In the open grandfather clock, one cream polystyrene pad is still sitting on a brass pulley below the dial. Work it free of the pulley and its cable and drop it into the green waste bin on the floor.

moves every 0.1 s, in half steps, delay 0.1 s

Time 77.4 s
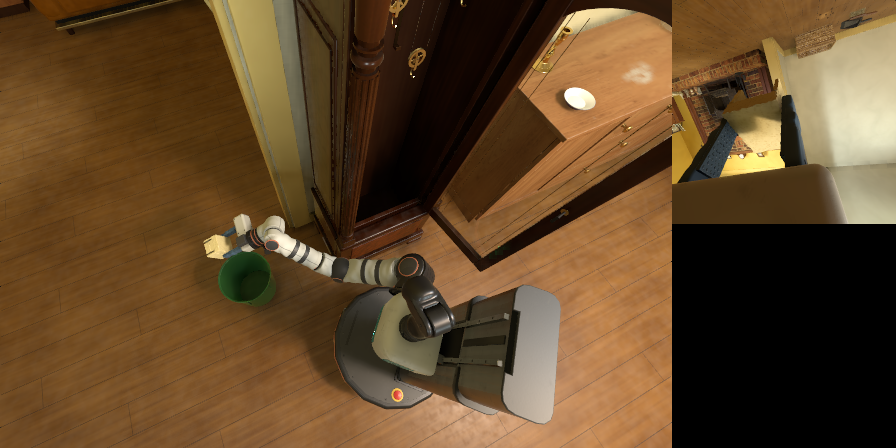C567 R401762329415544470534500406062e506758316

R493604498493508488500
R497606499493510488500
R501604497494510490500
R503604497494512490500
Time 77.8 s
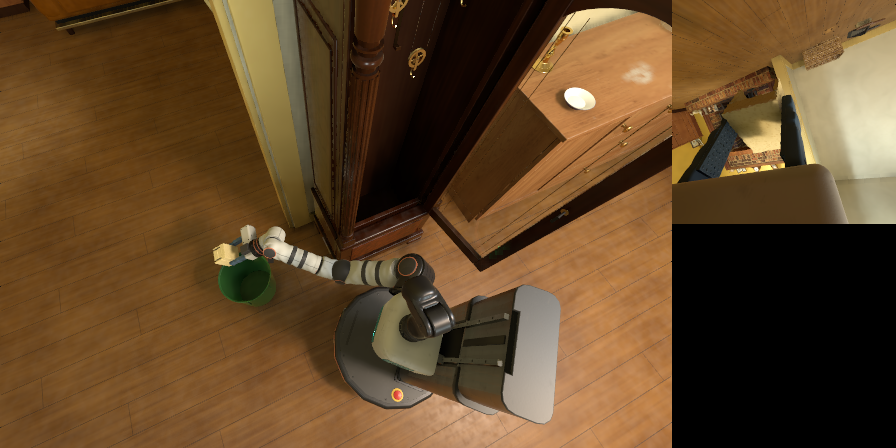C567 R400786328418549472528492404062e508761315

R507604495494514490500
R512604493494514490500
R521602494496514489500
R526598494497514488500
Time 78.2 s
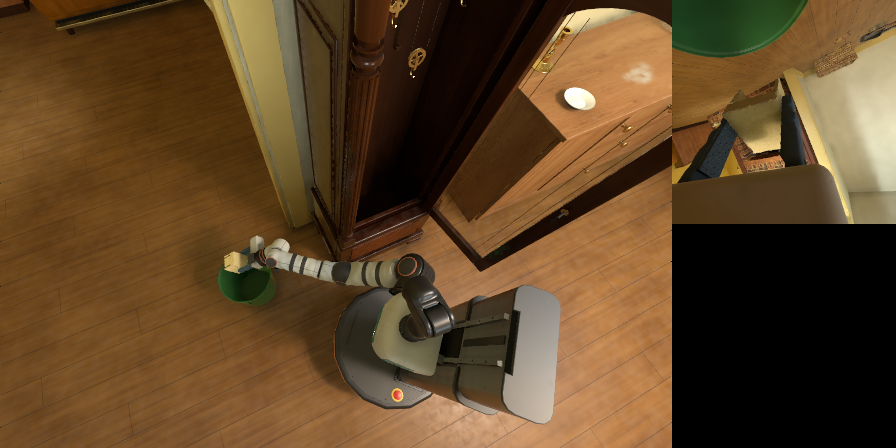C567 R403810327419555478517485403062e508762314

R521574494498510490500
R516546496500508494500
R510522498
hold
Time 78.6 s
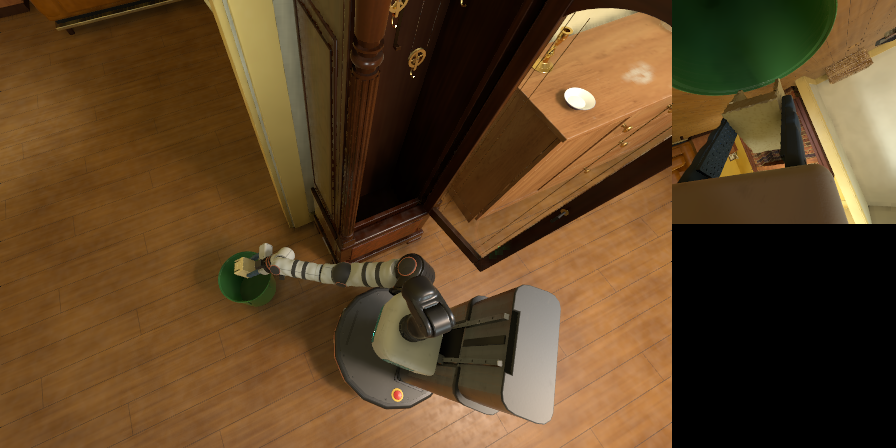C567 R407822327421559482510484402062e508762313

hold
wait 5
R502498499500500500535
hold
R500498500
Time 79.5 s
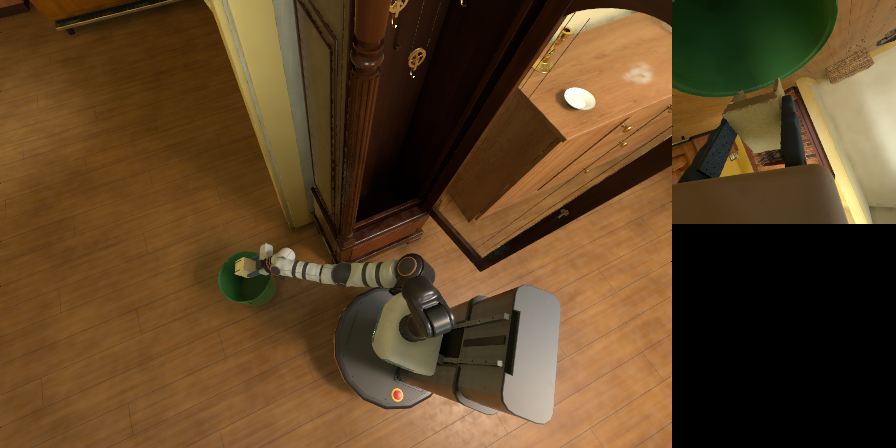C567 R407822327421559482510484402062e508762313

hold
hold
hold
hold
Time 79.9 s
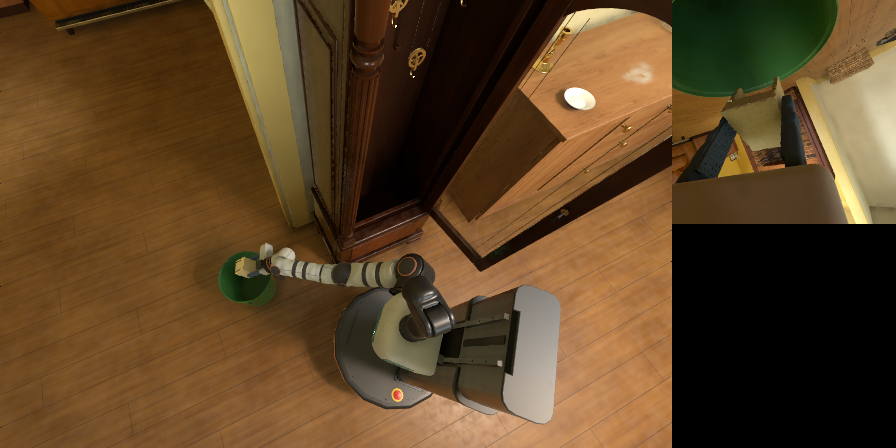C567 R407822327421559482510484402084e508762313

hold
R499484498
R499458498
R502434499
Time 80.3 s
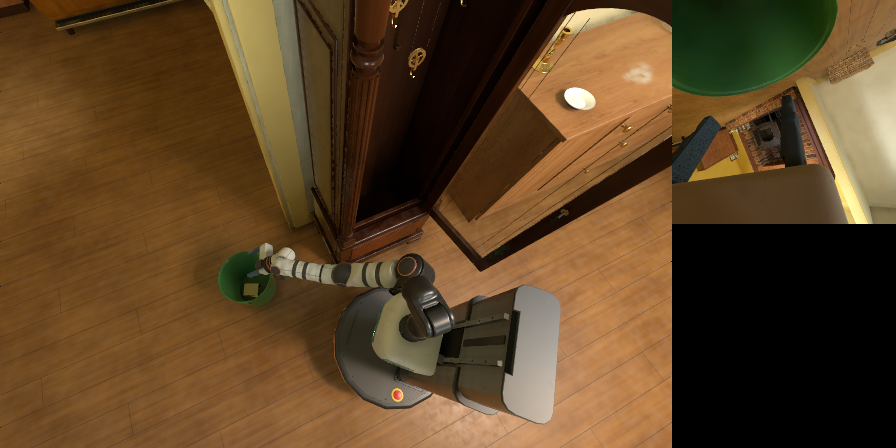C567 R407819327421559482510484402096e510765312

R502418499
R501410497
R499406498
R499428498
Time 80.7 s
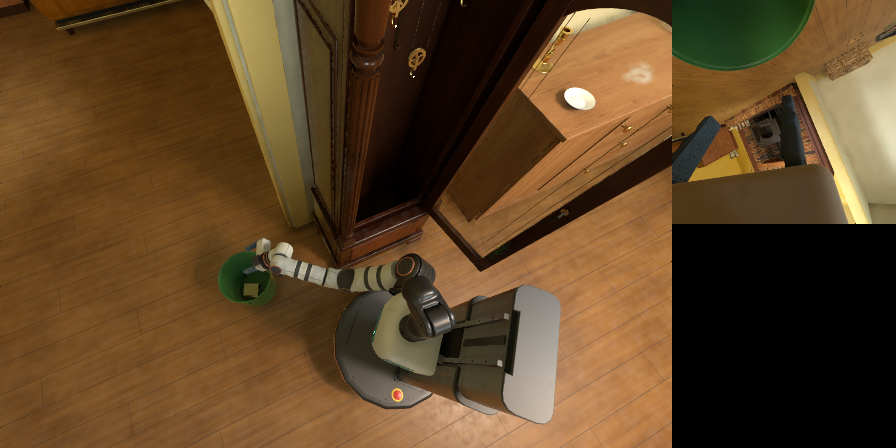C567 R407801327421559483509484402096e512768308

R499466498
hold
hold
hold
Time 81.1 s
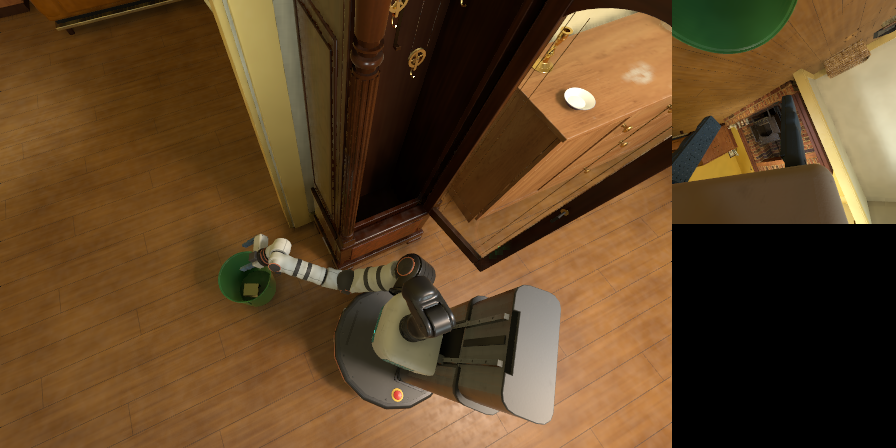C567 R407795327421559482510484402096e512767308

hold
hold
hold
hold
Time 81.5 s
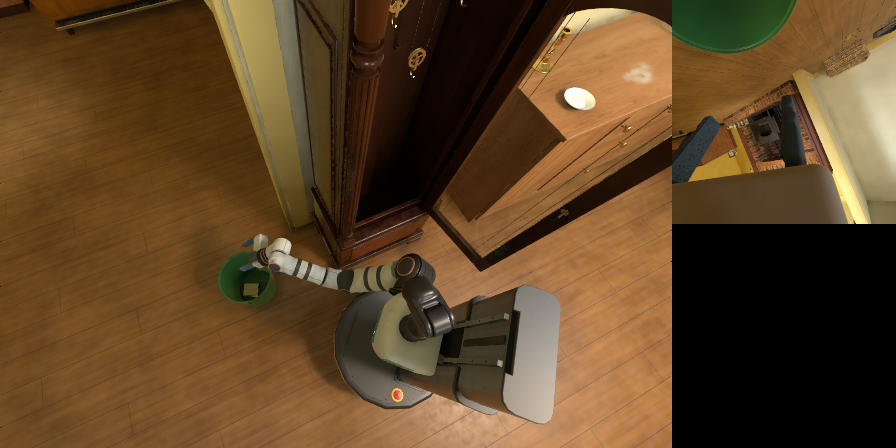C567 R407795327421559482510484402096e512767308

hold
hold
hold
hold
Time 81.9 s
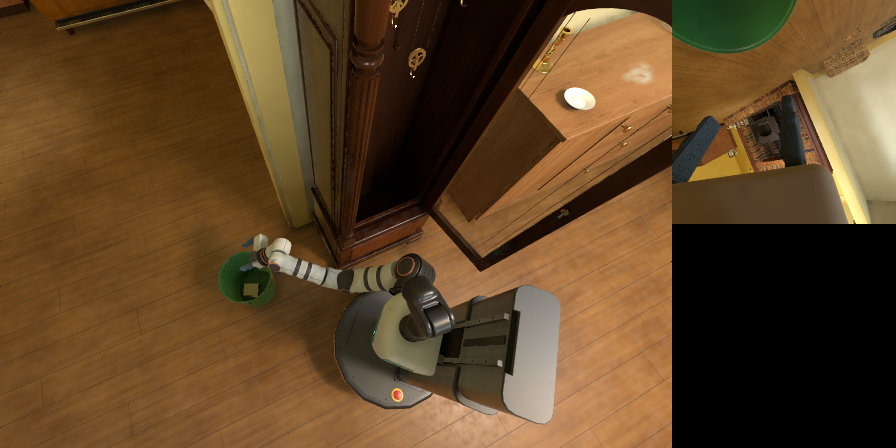C567 R407795327421559482510484402096e512767308

done
